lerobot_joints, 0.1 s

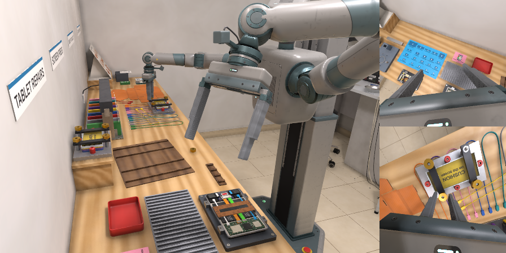R joints 57 76 -50 63 -100 93 14, 505 -774 817, 0 0 -100, 50 86 0, 36. L joints -12 123 19 108 -84 70 -117, 576 538 1104, 41 25 -88, 52 -85 0, 128. Torso joints 603. Base. Camera 783 1025 1361, -27 -88 -39, -96 29 1
{"right_j1.pos": 56.7, "right_j2.pos": 76.1, "right_j3.pos": -50.1, "right_j4.pos": 62.9, "right_j5.pos": -100.0, "right_j6.pos": 93.0, "right_j7.pos": 14.2, "right_grip.pos": 28, "left_j1.pos": -12.3, "left_j2.pos": 122.9, "left_j3.pos": 19.2, "left_j4.pos": 107.8, "left_j5.pos": -83.5, "left_j6.pos": 69.7, "left_j7.pos": -117.4, "left_grip.pos": 100, "t1.pos": 602.8, "forward.pos": 0.0, "left.pos": 0.0, "turn_left.pos": 0.0}

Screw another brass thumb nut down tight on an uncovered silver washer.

{"right_j1.pos": 57.4, "right_j2.pos": 76.1, "right_j3.pos": -50.9, "right_j4.pos": 62.8, "right_j5.pos": -99.8, "right_j6.pos": 93.0, "right_j7.pos": -23.3, "right_grip.pos": 28, "left_j1.pos": -12.3, "left_j2.pos": 122.9, "left_j3.pos": 19.2, "left_j4.pos": 107.8, "left_j5.pos": -83.5, "left_j6.pos": 69.7, "left_j7.pos": -117.4, "left_grip.pos": 100, "t1.pos": 602.8, "forward.pos": 0.0, "left.pos": 0.1, "turn_left.pos": 0.0}
